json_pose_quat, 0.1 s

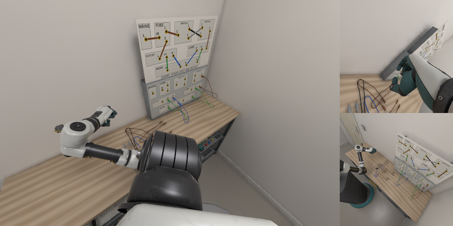R 358 -480 313, -5 -51 -86, 5 -86 51, 11, tips 18 29 106, 17 66 108, 7 43 74, -10 40 66, -21 39 59. Base. Head -84 43. Camera 0 -87 750, 8 -73 -68, -99 -10 0
{"arm": {"position": [0.358, -0.480, 0.313], "rotation": [0.263, 0.964, 0.015, -0.031], "gripper": 0.011, "thumb": [0.018, 0.029, 0.106], "index": [0.017, 0.066, 0.108], "middle": [0.007, 0.043, 0.074], "ring": [-0.010, 0.040, 0.066], "little": [-0.021, 0.039, 0.059]}, "base": [0.000, 0.000, 0.000], "head": [-1.467, 0.748]}

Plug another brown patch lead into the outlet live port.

{"arm": {"position": [0.356, -0.481, 0.309], "rotation": [0.256, 0.965, 0.033, -0.045], "gripper": 0.012, "thumb": [0.018, 0.028, 0.107], "middle": [0.006, 0.043, 0.075]}, "head": [-1.465, 0.748]}
